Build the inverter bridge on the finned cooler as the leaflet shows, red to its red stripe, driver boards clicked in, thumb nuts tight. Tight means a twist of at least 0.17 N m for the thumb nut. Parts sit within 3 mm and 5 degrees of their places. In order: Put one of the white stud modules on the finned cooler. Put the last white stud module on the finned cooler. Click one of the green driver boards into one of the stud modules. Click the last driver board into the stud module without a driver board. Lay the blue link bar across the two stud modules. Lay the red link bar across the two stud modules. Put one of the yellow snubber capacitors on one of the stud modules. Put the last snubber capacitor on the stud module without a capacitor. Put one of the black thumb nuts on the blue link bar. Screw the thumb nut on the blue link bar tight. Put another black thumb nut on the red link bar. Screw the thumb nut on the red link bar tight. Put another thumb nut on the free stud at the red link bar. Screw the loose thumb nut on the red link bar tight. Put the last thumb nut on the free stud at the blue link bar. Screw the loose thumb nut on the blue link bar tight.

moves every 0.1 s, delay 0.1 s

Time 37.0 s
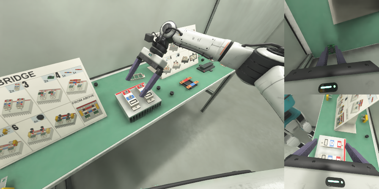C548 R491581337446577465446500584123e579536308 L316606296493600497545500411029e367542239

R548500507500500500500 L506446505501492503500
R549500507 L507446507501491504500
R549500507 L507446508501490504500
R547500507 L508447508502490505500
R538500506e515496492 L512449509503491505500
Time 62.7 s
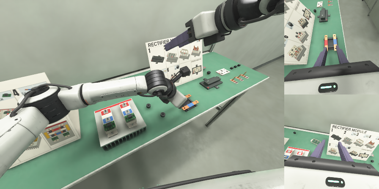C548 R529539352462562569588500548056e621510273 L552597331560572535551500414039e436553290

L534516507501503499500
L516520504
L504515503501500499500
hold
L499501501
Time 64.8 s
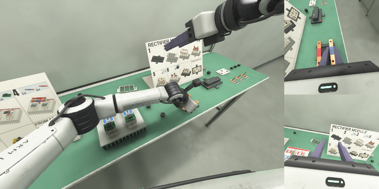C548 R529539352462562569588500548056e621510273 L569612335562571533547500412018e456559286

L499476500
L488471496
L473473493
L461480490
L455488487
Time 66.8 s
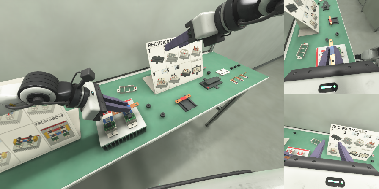C548 R529539352462562569587500548056e622510273 L481586311563571532545500411018e375546256

L482516495499501500500e491503481
L494515499
L498506500
hold
hold
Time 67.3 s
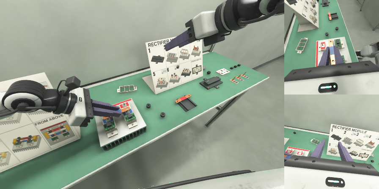C548 R529539352462562569588500548056e622510273 L474590309564571530544500410018e370545245

hold
L500502500
L499504500
L499505501500501500500
L500505501
L500505500
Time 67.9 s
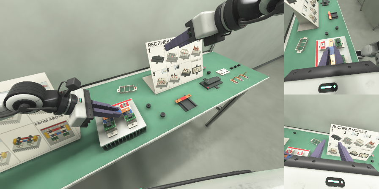C548 R529539352462562569588500548056e622510273 L474592309564571530543500410018e370545245

L500504499
L500504499
L500505500
L500505500
L500505500
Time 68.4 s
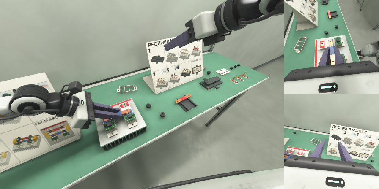C548 R529539352462562569588500548056e621510273 L474595309564571530543500410018e370547245

hold
hold
L500500500500500500515
L500500500500500500513
hold
hold
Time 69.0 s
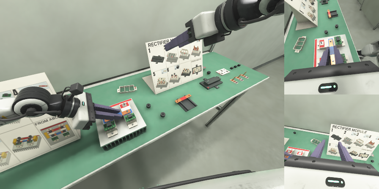C548 R529539352462562569588500548056e621510273 L474596309564571530543500410018e370547245

hold
hold
hold
L498489499
L498477499
L512478505500499500504
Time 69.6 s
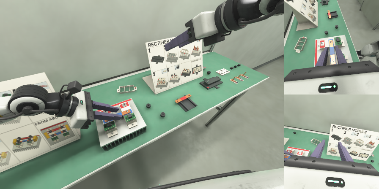C548 R529539352462562569588500548056e622510273 L473592309564571530543500410031e370546244

L531488513
L543497519
L547504521500499500500e532504546
L548506521
L548507521501499500500
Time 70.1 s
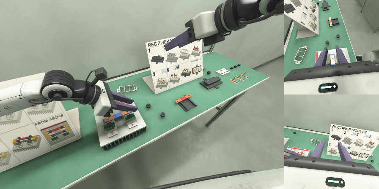C548 R529539352462562569588500548056e621510273 L493589317563571530544499410035e380547262

L547507521
L547507521501499500500
L547507521501498500504
L548507521
L548507521e547502520
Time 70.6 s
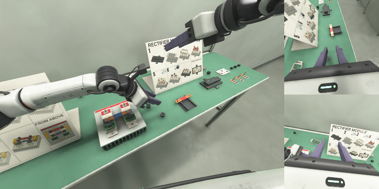C548 R529539352462562569588500548056e621510273 L520593329562571532546500411035e404551281

L547508521500499499500e547501516
L547507521
L547507521501499500500
L547509521501498500500
L545511520
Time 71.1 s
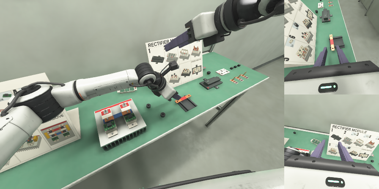C548 R529539352462562569588500548056e621510273 L546597340562571532547499412039e432552290

L532516515
L515521508
L504516504
L500507501
hold
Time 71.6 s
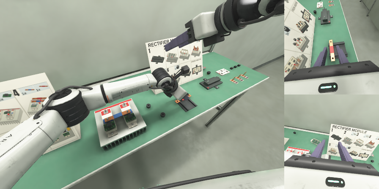C548 R529539352462562569588500548056e622510273 L558605346562571533548500412039e449555289

hold
L503507503
L507514505
L509517506
L508515505
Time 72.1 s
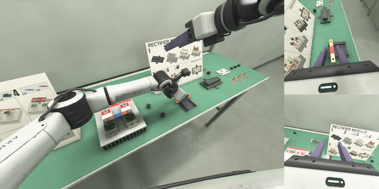C548 R529539352462562569588500548056e622510273 L560609347562571533548500412039e452556288

L504509503
hold
L500500500
hold
L500500500500500500469
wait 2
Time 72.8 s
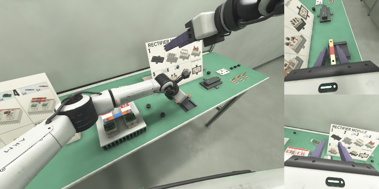C548 R529539352462562569588500548056e622510273 L562612348562571534548500412039e455558287

hold
hold
hold
R502500500 L500498500
R512500502 L500486500
R525500504 L497473499
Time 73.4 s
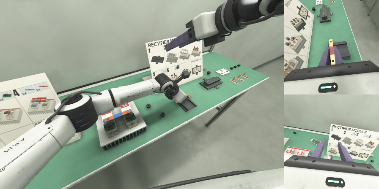C548 R530539352462562569588500548056e622510273 L562611348562571533548500412018e455558287

R537500505 L482470494
R542500506 L465474489
R536500505 L454481486500501500500
R526500504 L449488484
R514500502 L448491483499502500500
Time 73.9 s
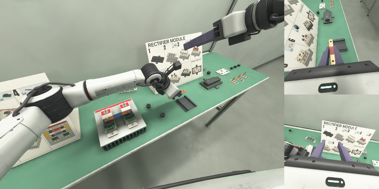C548 R549539355462561569587500549056e630520263 L545598343562571534548501412018e438552290

L448491483
L448491484
L448491484499501500500
L448492483
L448492483499502500500e451491474
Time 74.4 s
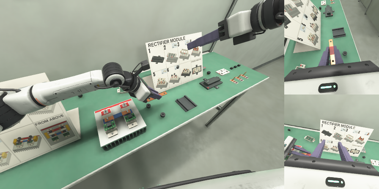C548 R551539355462561569587500548056e631521261 L517592334563571533546500411018e408551283

L448492483e454490471
Re499495499 L447491484
L447491484500501501500
L448491484
L448493483499502500500
